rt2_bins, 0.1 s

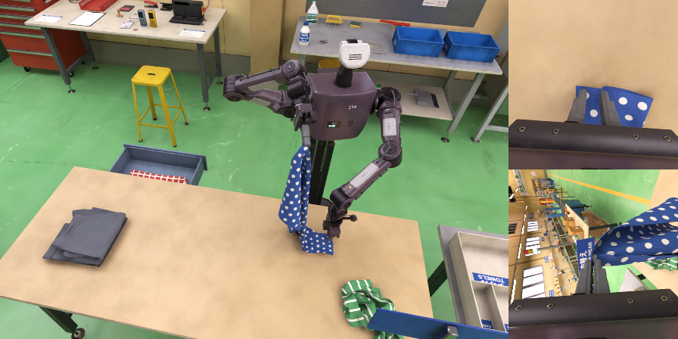R 511 -271 1453, 92 0 -40, -40 0 -92, 2. L 483 -75 815, 1 -1 -100, 99 -12 1, 19. Base. Camera 1354 -541 2217, -69 8 -72, 10 99 1

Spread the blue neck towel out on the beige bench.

0 128 128 128 128 128 128 245 128 128 128 127 128 128 217 128 128 128
